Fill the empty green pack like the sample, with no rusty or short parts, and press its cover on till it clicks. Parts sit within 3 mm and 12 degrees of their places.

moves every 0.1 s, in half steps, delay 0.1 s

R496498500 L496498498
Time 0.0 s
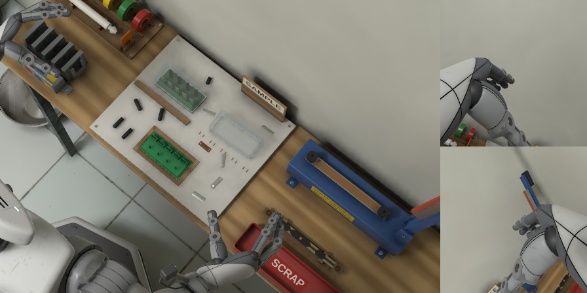C571 R513834334516528595598487487104t509490633i525612635m507613635r489613631e520885245 L421829421596528493483533407103t509510633i525388635m507387635r489387631e324871457

Ri499500500m500498500
Ri497500500m499479498r500489501
Ri494500500m498453484r499455493 L498500500
Ri493500499m500441458r499437468
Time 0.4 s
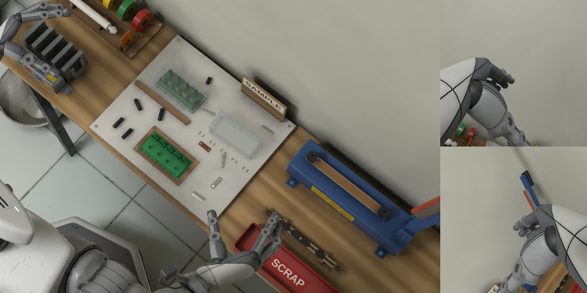C571 R512834334516528595598487487094t509490633i522612635m505589632r488597632e520884245 L421829421596528493483533407103t509510633i525388635m507387635r489387631e324871457

Rm501458454r500446443
R498498498m502482466r501475449
Rr501494475
Rm500499493r501499493
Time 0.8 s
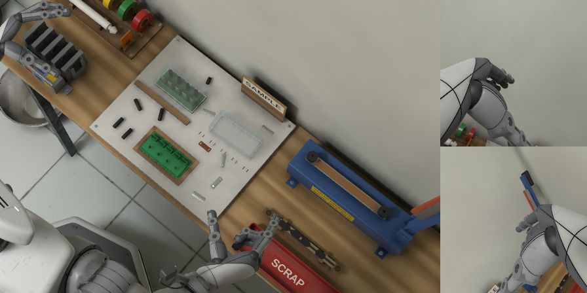C571 R513834333516528595598487487073t509490633i517612634m507547585r489543574e520884245 L421829421596528493483533407103t509510633i525388635m507387635r489387631e324871457

Rm500500495r501500497
hold
Rr500501498
hold
R496496500 L496496498
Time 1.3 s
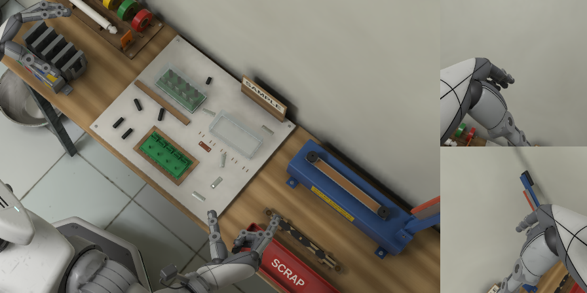C571 R513834334516528595598487487073t509490633i517612634m507547580r489543571e520885245 L421829421596528493483533407103t509510633i525388635m507387635r489387631e324871457

R496490500e500490500 L496490498e498492498
R496482498e500484500 L496482500e500486500
R496476498e500478500 L496476500e500480500
R498470500e500472500 L498472500e500474500
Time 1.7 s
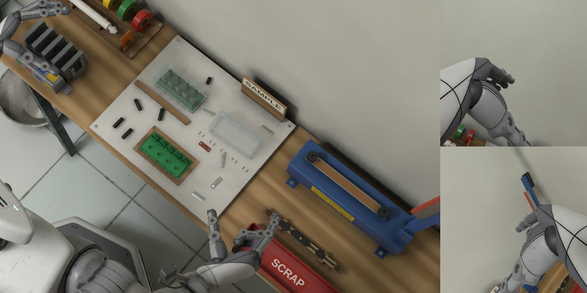C571 R513831333516528595598487487073t509490633i517612634m507547580r489543571e520881245 L421825421596528493483533407103t509510633i525388635m507387635r489387631e324868457

R498464500e500466500 L498464498e500468500
R496456500e500458500 L496456498e500460500
R496452498e500452500 L496452498e500456500
R496446498e504448502 L496448500e502452500
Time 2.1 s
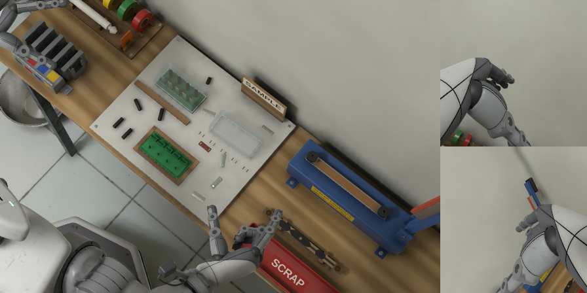C571 R513822334516528595598487487073t509490633i517612634m507547580r489543571e521872245 L421816421596528493483533407103t509510633i525388635m507387635r489387631e324859457

R496450500e502452502 L498452500e500456500
R498454500e500456500 L498454500e500458500
R498454498e500456500 L496454500e500458500
R496458498e500460500 L496458498e500462500
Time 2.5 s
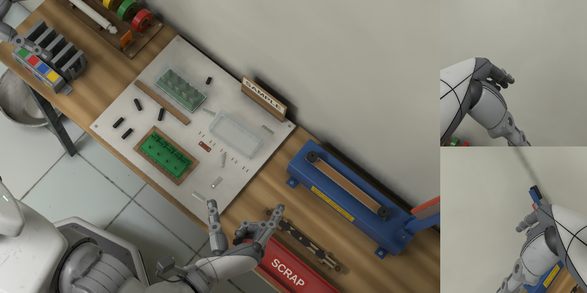C571 R513812334516528595598487487073t509490633i517612634m507547580r489543571e521862246 L421806421596528493483533407103t509510633i525388635m507387635r489387631e324849457

R496458500e500460500 L496458498e500462500
R498456500e500458500 L496456500e498460500
R496454498e500456500 L496456500e498458500
R496454498e500456500 L498456500e500458500
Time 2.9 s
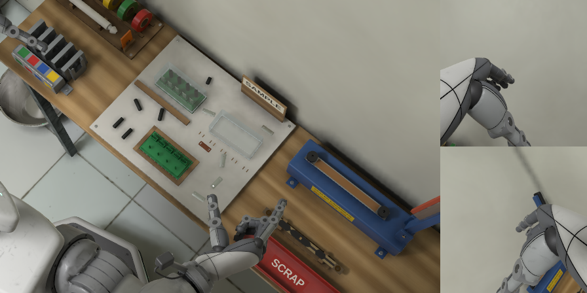C571 R513803334516528595598487487073t509490633i517612634m507547580r489543571e521853246 L421797421596528493483533407103t509510633i525388635m507387635r489387631e324840457

R496452500e500454500 L498452498e500456500
R498452500e500454500 L496452498e500456500
R496456498e500458500 L496456500e498460500
R496456498e500458500 L496456500e500460500
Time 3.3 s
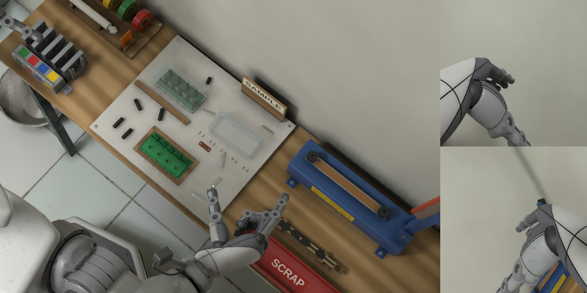C571 R513793334516528595598487487073t509490633i517612634m507547580r489543571e521843246 L421787421596528493483533407103t509510633i525388635m507387635r489387631e324830457

R496456500e500458500 L496456500e500460500
R496454500e500456500 L496454498e500458500
R496452498e500454500 L496454498e500456500
R496452498e500454500 L496454498e500456500
